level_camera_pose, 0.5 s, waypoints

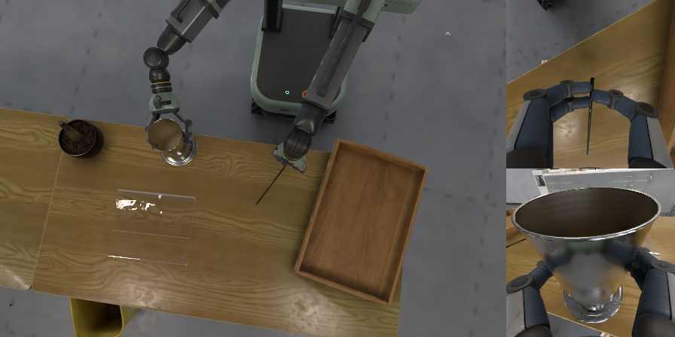R -274 1031 245, 13 34 -93, -99 0 -14, 90, tips 0 -54 146, 12 52 147, -12 54 147. L 89 1124 196, -3 100 -4, 79 0 -61, 0, tips 0 10 129, 12 -7 130, -12 -7 130. Camera 1922, -2 99 15, 100 2 0
R432758311513534407401500486090t500500500i500500500m500500500 L522781299497600496579500439000t500500500i500500500m500500500

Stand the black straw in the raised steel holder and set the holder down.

R467755304536534413408500462077t500532497i500473498m500473499 L533753295471594520593532483000t500497498i500501499m500501499
